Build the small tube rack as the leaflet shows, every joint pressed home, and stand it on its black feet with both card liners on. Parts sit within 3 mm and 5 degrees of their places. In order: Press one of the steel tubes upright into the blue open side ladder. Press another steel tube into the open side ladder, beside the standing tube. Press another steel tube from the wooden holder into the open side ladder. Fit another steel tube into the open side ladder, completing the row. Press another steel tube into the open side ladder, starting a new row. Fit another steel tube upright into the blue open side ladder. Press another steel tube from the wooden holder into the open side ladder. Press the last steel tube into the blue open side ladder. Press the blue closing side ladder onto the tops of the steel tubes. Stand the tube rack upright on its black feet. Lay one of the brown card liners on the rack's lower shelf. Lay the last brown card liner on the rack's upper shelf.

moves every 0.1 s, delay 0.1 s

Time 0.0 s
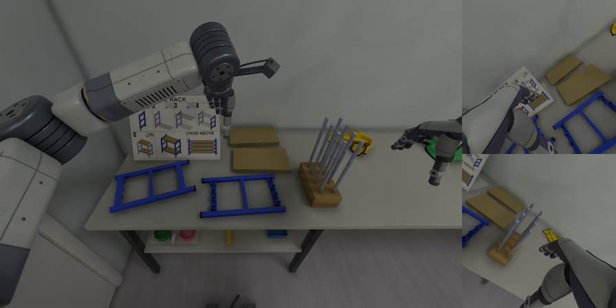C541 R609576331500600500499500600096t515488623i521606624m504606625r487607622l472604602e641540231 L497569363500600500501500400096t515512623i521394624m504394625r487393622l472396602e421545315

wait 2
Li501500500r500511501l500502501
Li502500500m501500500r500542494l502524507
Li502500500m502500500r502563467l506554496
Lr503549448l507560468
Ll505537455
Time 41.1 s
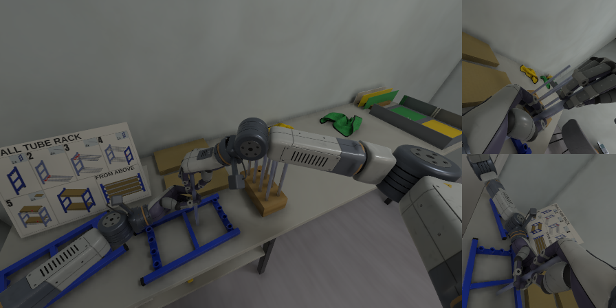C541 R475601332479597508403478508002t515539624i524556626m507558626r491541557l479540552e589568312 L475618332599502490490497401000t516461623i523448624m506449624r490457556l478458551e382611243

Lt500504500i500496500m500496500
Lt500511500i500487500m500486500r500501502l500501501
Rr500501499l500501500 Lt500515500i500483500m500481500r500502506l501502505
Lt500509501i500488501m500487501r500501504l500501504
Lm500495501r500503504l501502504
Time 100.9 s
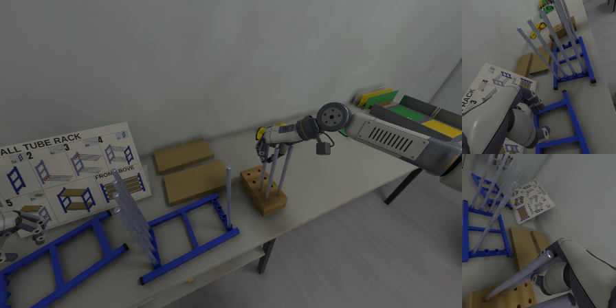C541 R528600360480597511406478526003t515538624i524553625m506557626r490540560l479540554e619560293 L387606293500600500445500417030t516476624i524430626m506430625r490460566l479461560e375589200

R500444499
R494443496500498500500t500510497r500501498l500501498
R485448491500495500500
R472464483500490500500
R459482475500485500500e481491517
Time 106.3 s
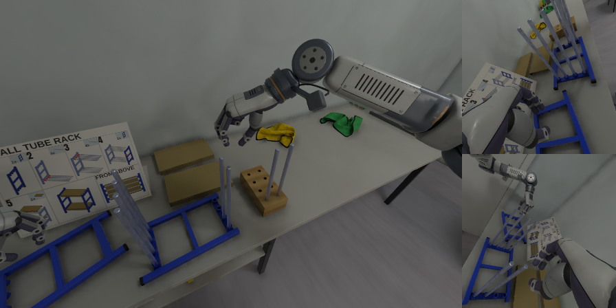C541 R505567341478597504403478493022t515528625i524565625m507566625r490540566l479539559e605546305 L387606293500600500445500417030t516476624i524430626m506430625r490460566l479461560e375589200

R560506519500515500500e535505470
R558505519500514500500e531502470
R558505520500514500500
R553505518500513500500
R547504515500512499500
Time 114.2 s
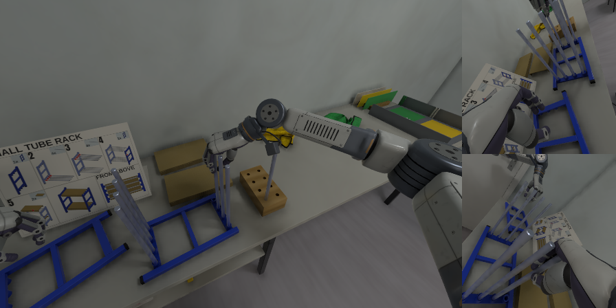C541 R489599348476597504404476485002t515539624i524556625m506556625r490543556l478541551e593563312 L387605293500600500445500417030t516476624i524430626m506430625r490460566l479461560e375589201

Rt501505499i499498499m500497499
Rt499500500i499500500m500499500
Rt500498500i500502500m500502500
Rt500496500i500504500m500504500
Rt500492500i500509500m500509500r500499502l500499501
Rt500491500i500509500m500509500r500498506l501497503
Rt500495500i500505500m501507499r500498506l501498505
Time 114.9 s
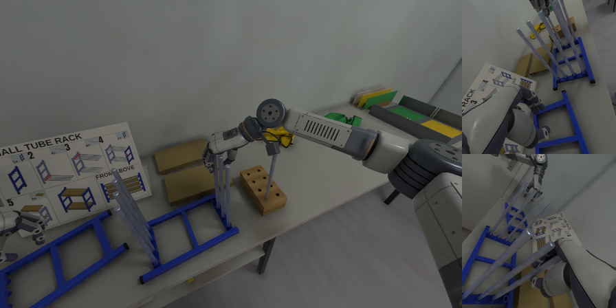C541 R489598348475597504404476485016t515532624i524563626m505563625r490542557l478541552e593564312 L387605293500600500445500417030t516476624i524430626m506430625r490460566l479461560e375589201

Ri500501500r500497504
R500522500i500499500r500499503
R500508500l500500502e497495502
R500489501m500499501r500500502e497485503
R500469501r500500502l500500502e499478502
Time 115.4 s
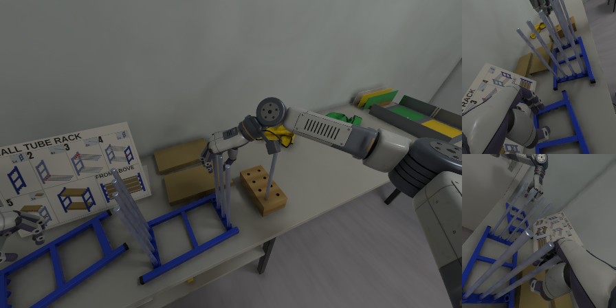C541 R490598347477597502404477485023t515529624i524565625m506569625r490540563l478539557e593563311 L387605293500600500445500416030t516476624i524430626m506430625r490460566l479461560e375589200

R499449500m500498501e497472503
R500441498m500498500r500501501l501500502e495470503
R504443499500501500500r500501501e499471500
R510449501500503500500e504474497
R524462503500506500500m500499500e517479490
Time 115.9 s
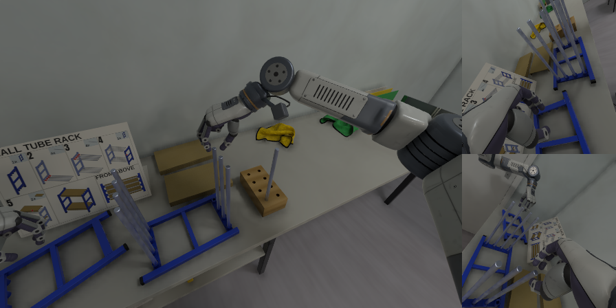C541 R491575347478598502403479486022t515529624i524565625m506566625r490540566l479539560e592551312 L387606293500600500445500417030t516476624i524430626m506430625r490460566l479461560e375589200

R540482502500511500500
R553497502500515500500
R557504501500516500500
R557506502499516501500e544503466
R556506503499516500500e541502464
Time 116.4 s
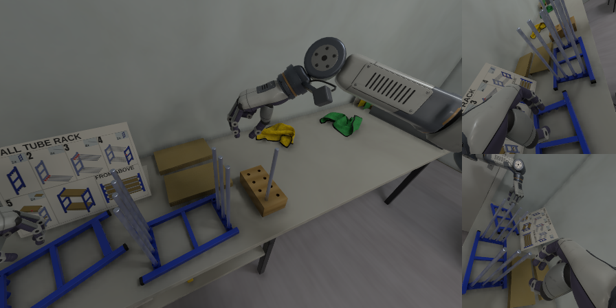C541 R512568348479597507403478506022t515528624i524565625m506565625r490540566l479539560e608546302 L387605293500600500445500417030t516476624i524430626m506430625r490460566l479461560e375589200

R550505503500514500500e534501466
R543505502500512500500
R529504501500508500500
R514501501
hold
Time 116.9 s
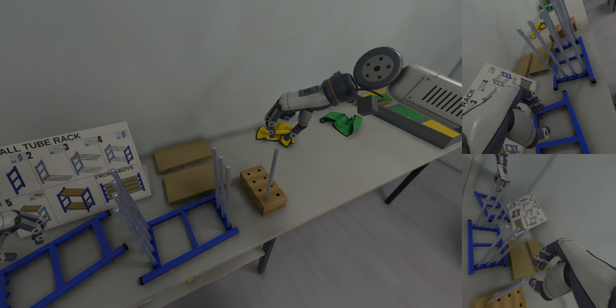C541 R533569349480597511406478525022t515528624i524565625m506565625r490540566l479539560e623547288 L387605293500600500445500416030t516476624i524430626m506430625r490460566l479461560e375589200

hold
hold
R500515500
R500530500
R500545500
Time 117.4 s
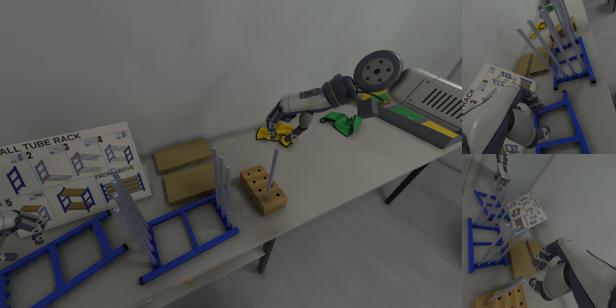C541 R533573350480597511406478525022t515528624i524565625m506565625r490540566l479539560e624548287 L387605293500600500445500417030t516476624i524430626m506430625r490460566l479461560e375589200

R500548500
R500550499e503516496
R500546500e502513497
R500537500
R500529500
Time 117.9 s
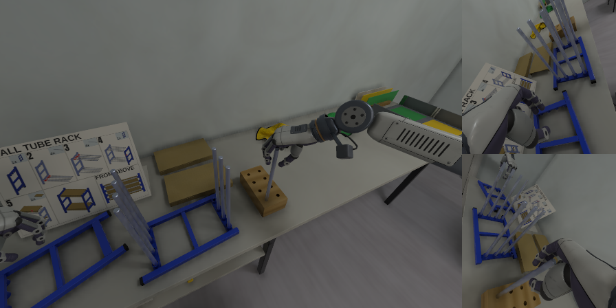C541 R533596349480597511406478525022t515528624i524565625m506565625r490540566l479539560e625556285 L387606293500600500445500417030t516476624i524430626m506430625r490460566l479461560e375589200

R500516500
hold
hold
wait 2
Rt500504500i500495500m500495500
hold
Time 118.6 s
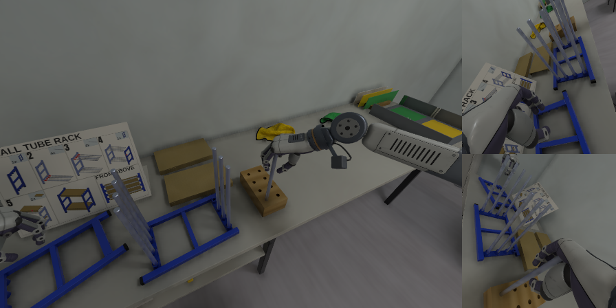C541 R533600350480597511406478525022t515528624i524565625m506565625r490540566l479539560e625559285 L387606293500600500445500417030t516476624i524430626m506430625r490460566l479461560e375589200

Ri500494500m500494500
Rt500503501i500494500m500494500
Rt500503501i500494500m500494500
Rt500504500i500494500m500494500
Rt500506499i500494499m500500499
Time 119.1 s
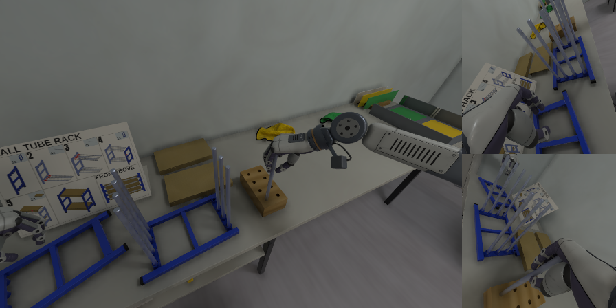C541 R533600350480597511406478525009t515533625i524557626m506557626r490540566l479539560e625559285 L387606293500600500445500417030t516476624i524430626m506430625r490460566l479461560e375589200

Rt500503499i499498499m500497499
Rt501507498i499497499m500495498r500500499l500500499
Rt501511497i498496498m499492497r500500497l500500497
Rt501513496i498494498m499492496
Rr500500497l501500497
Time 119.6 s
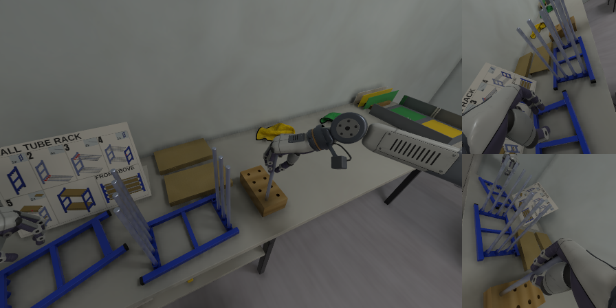C541 R533600350480597511406478525003t515536625i524554626m506556626r491540564l479539558e625559285 L387606293500600500445500417030t516476624i524430626m506430625r490460566l479461560e375589200

Ri499494498r500500497
Rl501501498
Rr499500497l500500498
hold
R500495500r500501497l500500498
R500480500
R500462501t501510497i499496498m500493497r500501498l500501498
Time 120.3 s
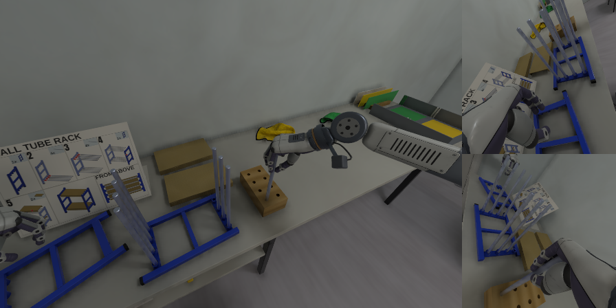C541 R533600349480597511406478525003t515536625i524553626m506555626r490541558l479539553e625559285 L387606293500600500445500417030t516476624i524430626m506430625r490460566l479461560e375589200

R500448500t501508497i499497498m500494497r499501498
R497445500l500501499e496478505
R493447501500498500500i499497499r500502499l500501500e492478510
R483459504500496500500l500501500e485480517
R471477507500493500500
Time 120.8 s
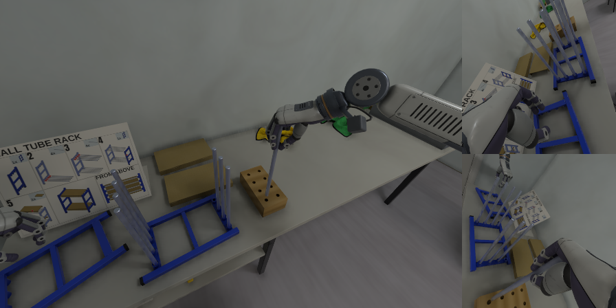C541 R532578350480597511406478525004t515536624i524554625m507555626r490542556l478541551e624551287 L387606293500600500445500417030t516476624i524430626m506430625r490460566l479461560e375589200

R462493509499491500500
R458498510500489500500
R458501510500489500500
R460500509500490500500
R460500509500490500500e465498525
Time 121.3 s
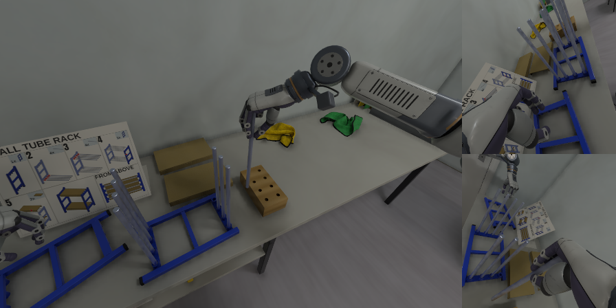C541 R513571354479597507403478508003t515536624i524554625m507555626r490543556l478541551e610548301 L387605293500600500445500416030t516476624i524430626m506430625r490460566l479461560e375589200

R459500509501490500500
R458501508501490500500
R457502507500489500500
R461506504500490500500
R468517497500492500500e471507512
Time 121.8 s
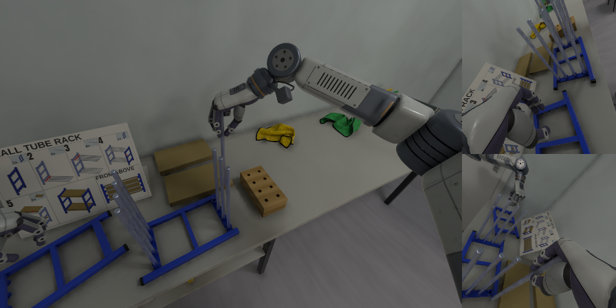C541 R494573357478598504403478493003t515536624i524554625m507555626r490543556l478541551e591549312 L387606293500600500445500417030t516476624i524430626m506430625r490460566l479461560e375589200

R479530494500495500500e487513505
R491538495e498517501
R498537499501499501500
R501534500
R500523500
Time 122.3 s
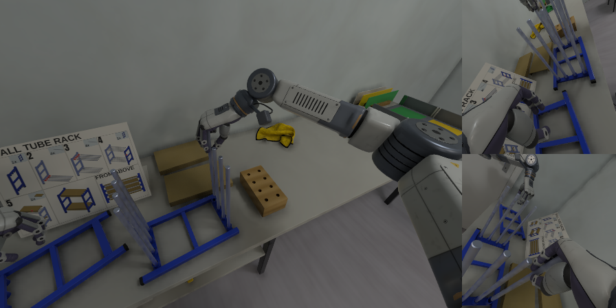C541 R485587356478597502404478484003t515536624i524554625m507555626r490543556l478541551e584555315 L387606293500600500445500416030t516476624i524430626m506430625r490460566l479461560e375589200

R500512500
hold
hold
hold
R499502500
R499504499
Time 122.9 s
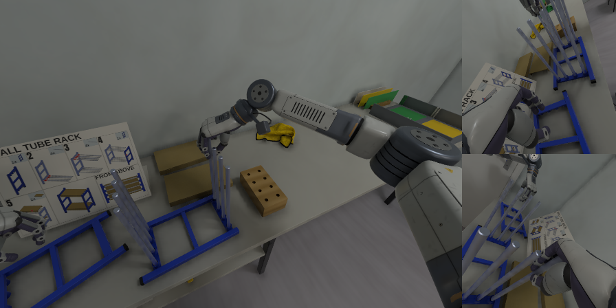C541 R485592356477597502404478484003t515536624i524554625m507555626r490543556l478541551e584559315 L387606293500600500445500417030t516476624i524430626m506430625r490460566l479461560e375589200

R499506499
R500506500
R500507500
R499508500
R499510500
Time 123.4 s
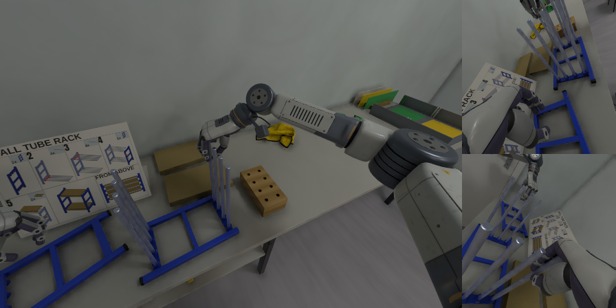C541 R485595356477597502404478484003t515536624i524554625m507555626r490543556l478541551e584560315 L387606293500600500445500417030t516476624i524430626m506430625r490460566l479461560e375589200

R500513500
R500517500t499508498i499497499
R500521500499500500500e500507499
R501527500499500499500t500509497m499493496e498509500
R501531501t501511496i499495498m499494497
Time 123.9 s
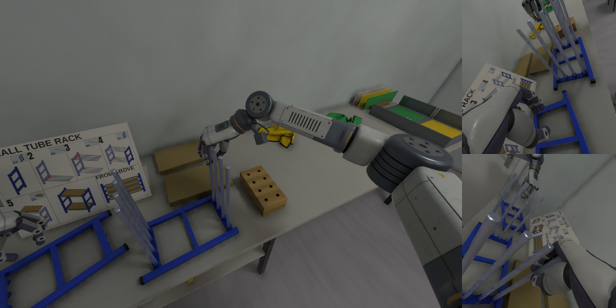C541 R484599356476597503404477485003t515536624i524553625m506555626r490543556l478541551e584563316 L387606293500600500445500417030t516476624i524430626m506430625r490460566l479461560e375589201

R500532502t501512496
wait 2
R500532501t501509498i499497499m500495498
Rt500503499i500499499m500498499
Rt500499500i500501500m500501500
Rt500497500i500503500m500503500
Rt500495500i500505500m500505500
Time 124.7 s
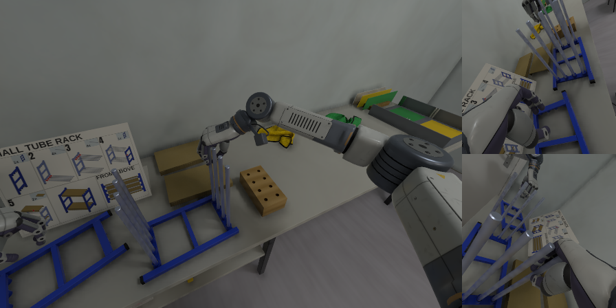C541 R484599357475597504404476485004t515536624i524553625m506555625r490543556l478541551e584563316 L387606293500600500445500417030t516476624i524430626m506430625r490460566l479461560e375589201

Rt500491500i500512500m500510500r500498503l500499501
Rt500494500m500510500r500497504l501498506
Rt500498500i500506500m501509499r500498506
R500529501m501501500l500499502
R500516501m500498500r500500502l500500502
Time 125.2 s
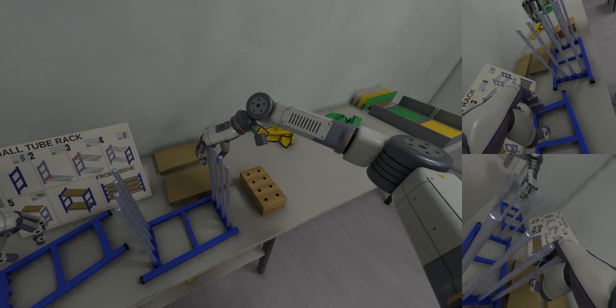C541 R484599357475597504404476485024t515527624i524565625m506568625r490540561l479539556e584564316 L387606293500600500445500417030t516476624i524430626m506430625r490460566l479461560e375589201

R500498502r500500502
R500476502r500500502
R499454501r500500502l500500502e497473503
R500439499r500500502e497465502 Le500499500
R501437498e495465502
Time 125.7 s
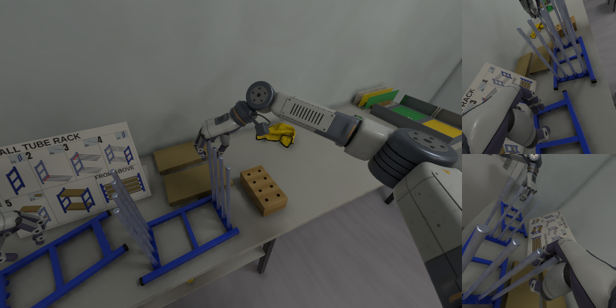C541 R485593356478597502404478485023t515528624i524565625m506566625r490540564l478539558e584558314 L387606292500600500445500416030t516476624i524430626m506430625r490460566l479461560e375589199

R506443499500501499500e499470499
R515450500499503499500e506471496
R533467498499507498500
R549486495498510498500
R559498494498512497500
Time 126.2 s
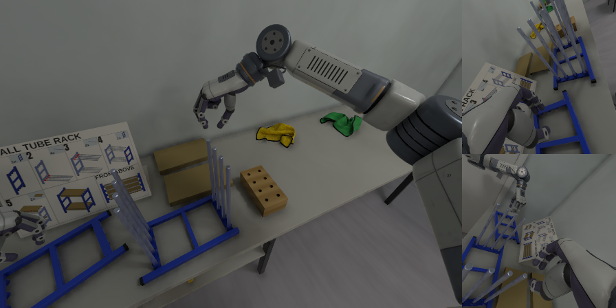C541 R490564355479598502403480489023t515528624i524565625m506566625r490540566l478539559e587543313 L387606292500600500445500417030t516476624i524430626m506430625r490460566l479461560e375589200

R561502495498513497500e549499473
R560502496498513497500e547499470
R559502495498512497500e543497468
R559502495498512497500
R559502495498512497500 L500500500
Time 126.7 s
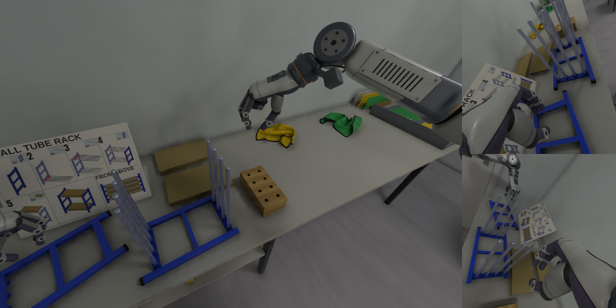C541 R520564353484599503402484510023t515528624i524565625m506566625r490540566l478539559e610543300 L387606293500600500445500417030t516476624i524430626m506430625r490460566l479461560e375589200

R559501495498512497500
R559502495498512496500
R559502495498512496500e526500467
R559502495498513496500e524499466
R559501495498513497500
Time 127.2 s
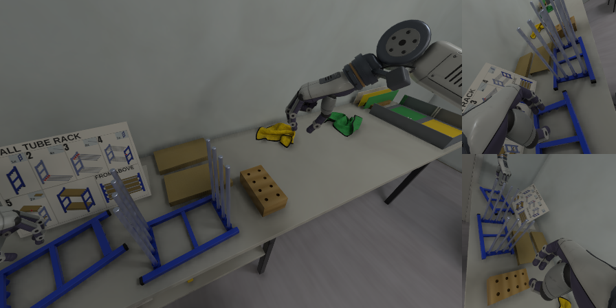C541 R549565351490599503405490531023t515528624i524565625m506566625r490540566l478539559e625544284 L387605293500600500445500417030t516476624i524430626m506430625r490460566l479461560e375589200

R559501495498512497500
R560501496499512497500
R560502496499512496500
R560502495498513496500
R557501495498512497500e510502475
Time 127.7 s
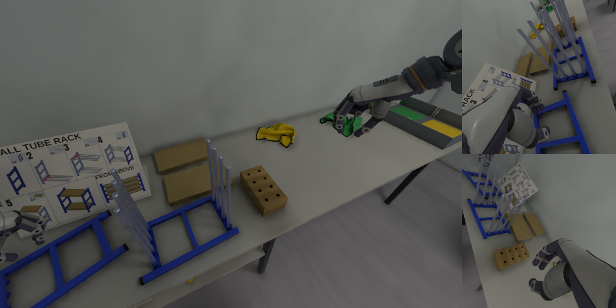C541 R578565349496600503414495550023t515528624i524565625m506566625r490540566l478539559e635546269 L387606293500600500445500417030t516476624i524430626m506430625r490460566l479461560e375589200

R549501496498510497500e507501481
R539501497499508498500e505500485
R523501499499505498500
hold
hold
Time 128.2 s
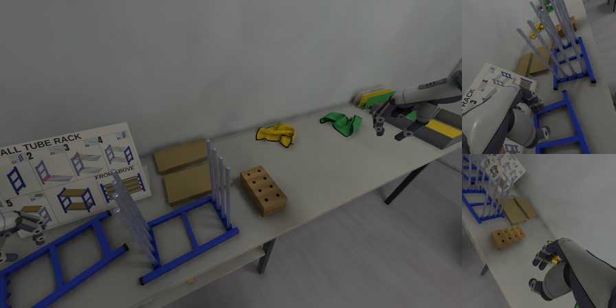C541 R600566347499600500423499564023t515528624i524565625m506566625r490540566l478539559e638547260 L387606293500600500445500416030t516476624i524430626m506430625r490460566l479461560e375589200

hold
hold
B500500501
B498499511
B496498528
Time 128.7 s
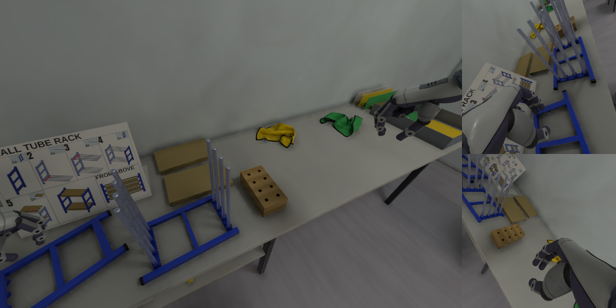C541 R600566347500600500423500564023t515528624i524565625m506566625r490540566l478539559e638547260 L387606293500600500445500417030t516476624i524430626m506430625r490460566l479461560e375589200

R499500499 B493497546
B491496558
B490496562
B491497556
B493498544
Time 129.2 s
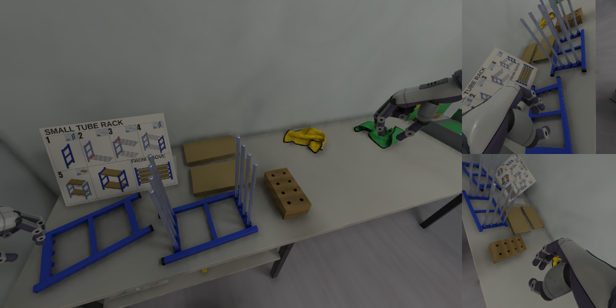C541 R600566347500600500423500564023t515528624i524565625m506566625r490540566l478539559e639547258 L387606293500600500445500416030t516476624i524430626m506430625r490460566l479461560e375589203

B496499525
hold
hold
hold
hold
